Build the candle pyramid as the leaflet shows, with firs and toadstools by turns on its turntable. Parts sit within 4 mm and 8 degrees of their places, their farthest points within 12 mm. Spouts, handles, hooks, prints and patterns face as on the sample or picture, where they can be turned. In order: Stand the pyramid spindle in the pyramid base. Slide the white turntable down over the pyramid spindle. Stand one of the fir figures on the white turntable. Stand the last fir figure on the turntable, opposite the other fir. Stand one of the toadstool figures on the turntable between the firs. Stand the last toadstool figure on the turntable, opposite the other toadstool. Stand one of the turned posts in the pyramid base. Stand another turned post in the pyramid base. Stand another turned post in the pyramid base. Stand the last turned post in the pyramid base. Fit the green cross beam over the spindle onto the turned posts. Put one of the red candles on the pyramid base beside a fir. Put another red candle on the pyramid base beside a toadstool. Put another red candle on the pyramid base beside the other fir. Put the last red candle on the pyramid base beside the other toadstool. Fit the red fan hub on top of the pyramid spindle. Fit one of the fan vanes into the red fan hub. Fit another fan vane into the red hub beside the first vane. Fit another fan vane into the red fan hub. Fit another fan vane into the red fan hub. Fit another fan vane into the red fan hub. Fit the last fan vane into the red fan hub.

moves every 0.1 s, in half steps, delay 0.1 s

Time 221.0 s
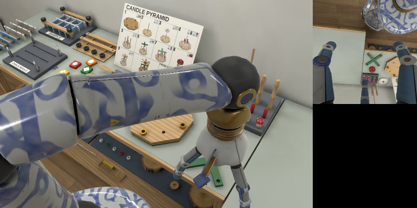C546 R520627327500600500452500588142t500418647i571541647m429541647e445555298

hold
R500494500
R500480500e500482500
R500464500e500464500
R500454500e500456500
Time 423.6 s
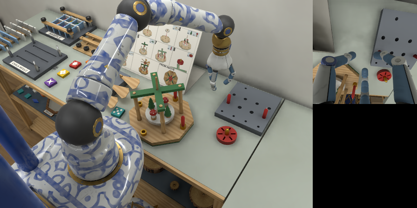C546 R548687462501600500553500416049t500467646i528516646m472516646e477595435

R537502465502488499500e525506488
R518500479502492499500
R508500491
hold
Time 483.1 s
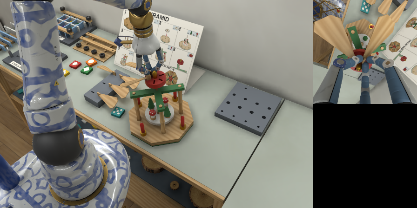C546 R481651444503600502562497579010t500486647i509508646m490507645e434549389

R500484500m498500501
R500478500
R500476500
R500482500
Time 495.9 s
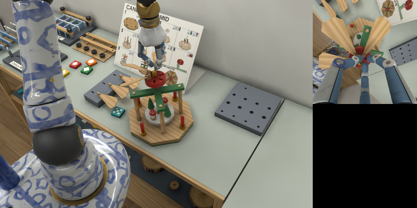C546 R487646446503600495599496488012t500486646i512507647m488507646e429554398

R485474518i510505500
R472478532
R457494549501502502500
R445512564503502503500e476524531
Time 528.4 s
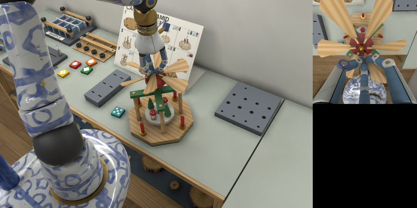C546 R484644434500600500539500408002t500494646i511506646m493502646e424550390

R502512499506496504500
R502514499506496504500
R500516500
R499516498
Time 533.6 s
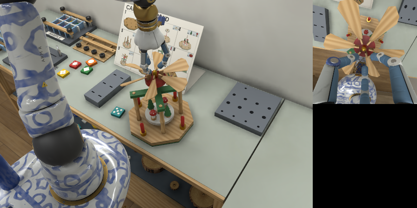C546 R484641436500600503556503417033t500475646i521512647m479512646e426548388

R504518513497468499500
R504516511499472498500e502510518
R503514510500480500500
R502514506500488500500
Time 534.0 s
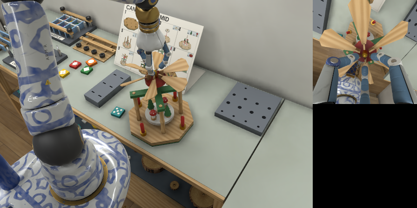C546 R485645440500600501576500435034t500475646i522512647m478512647e427550392

R503514501
R500514500
R499512498
hold
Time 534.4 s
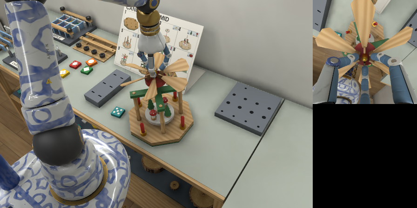C546 R486648440500600501580500439034t500475646i522512647m478513647e428552394

R500506500
hold
R502506499
R502506499500502500500
R502506499
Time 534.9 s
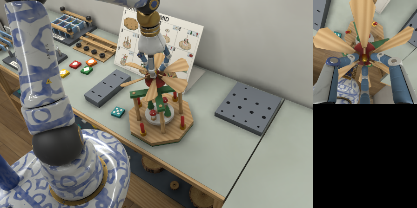C546 R486648440501600501579500439034t500475646i522512646m478513646e428552394

Rt500500501
R502506499
hold
hold
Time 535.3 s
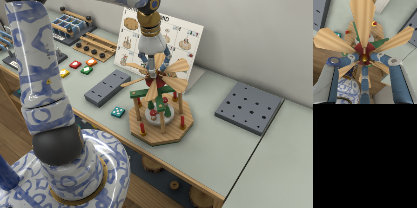C546 R486648440501600501579500439034t500475647i522512646m478512646e428552394

R500502500
R500496500i500501500
R500488500
R500478500
R500466500t500500499
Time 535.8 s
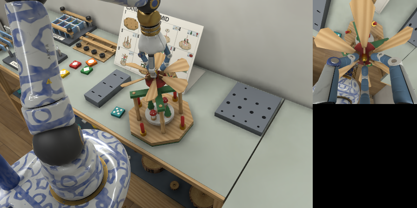C546 R486647440501600501579500439034t500475647i522513647m478513647e428551393

R500460500
R500464500i500499500
R500474500
R500488500
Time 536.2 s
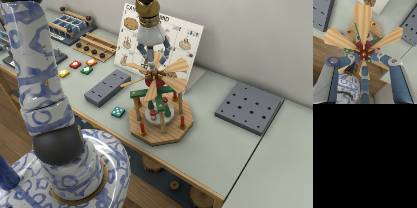C546 R486640440501600501579500439034t500475646i522513647m478513647e428549390

hold
hold
hold
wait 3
R495492504t500494500i505503500m495503500
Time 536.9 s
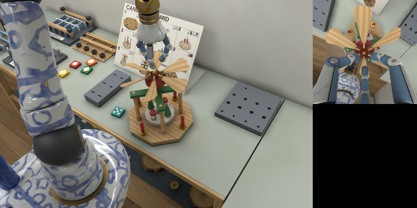C546 R486638440501600501579500439034t500475646i522512646m478513647e428549389

R488482508t500488500i510506500m490506500
R480468515t500484500i514508500m486508500
R471458522t500483500i516509500m484509500
R464446526t500487500i513508500m487507500
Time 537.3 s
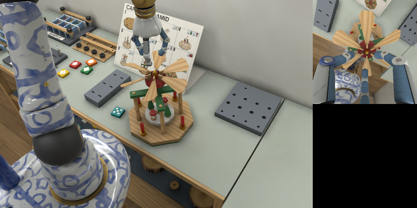C546 R483633442501600501579500439060t500461646i532518647m467519647e427548388

R459440530
R461442529
R468452525m499501500
R478466516
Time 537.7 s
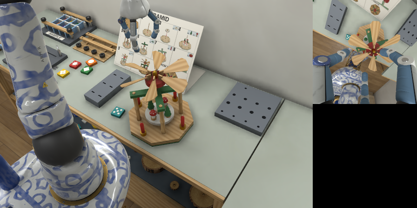C546 R475621448501600501579500439082t500451646i542525647m457524647e425547385

R484480509
R493490504
hold
hold
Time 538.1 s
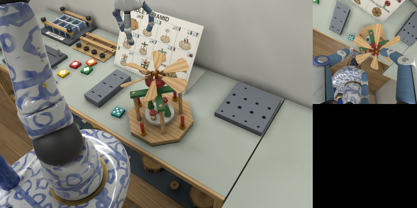C546 R472617450501600501579500439082t500451646i543525647m457525647e424547385

hold
R500500500
hold
hold
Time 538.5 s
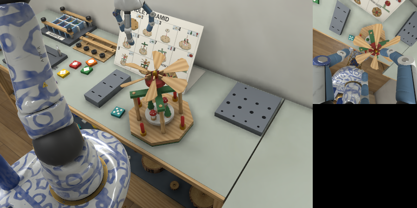C546 R472617450501600501579500439082t500451646i543525647m457525647e424547385

hold
hold
hold
hold
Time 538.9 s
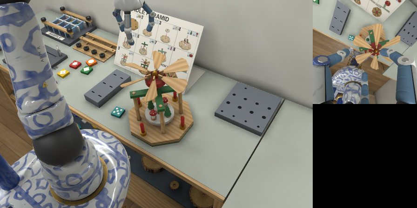C546 R472617450501600501579500439082t500451646i543525647m457525647e424547385

done
